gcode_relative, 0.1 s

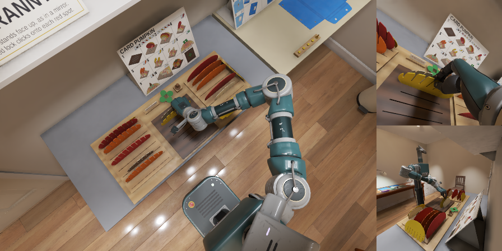R 580 -155 123, 23 0 -97, 97 -11 23, 0, tips 16 41 125, 24 52 126, 6 54 125, -10 42 56, -22 42 51. Base. Camera 271 44 1082, 20 -19 -96, -65 -76 1

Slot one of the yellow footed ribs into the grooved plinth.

M100 (thumb) -2.4 -8.4 3.0
M100 (index) 1.4 4.6 2.0
M100 (middle) 0.3 3.3 1.9
